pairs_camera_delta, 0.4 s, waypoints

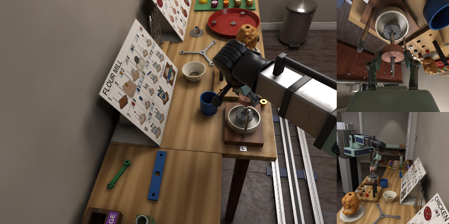R 254 -50 818, 43 37 83, -59 -58 56, 57. Camera 779, -11 -64 -76

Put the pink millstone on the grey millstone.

position x=+4 y=+23 z=+27 rotation rx=+0.0 ry=-0.1 rz=+0.1 grip=-8
